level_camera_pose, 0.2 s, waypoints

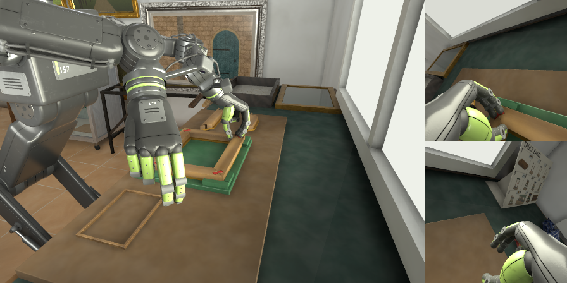R -70 238 357, 1 100 0, 30 0 -95, 43, tips 15 17 124, 24 76 125, 6 76 125, -10 41 66, -21 39 60. L 65 306 731, 2 100 0, -86 2 -50, 16, tips 15 -30 124, 23 -61 123, 6 -61 123, -10 -40 66, -22 -39 59. Base. Camera 368, 0 41 91, 100 0 0
R483559339501600500530500405043t500500500i500500500m500500500r500500500l500500500 L516576433502600500414502450016t500500500i500500500m500500500r500500500l500500500 B500500500

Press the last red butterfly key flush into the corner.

R483560339500600500530500405043t499500500i501501500l501500500 L515580433499600500413499450021t499500500i501494503m500495503
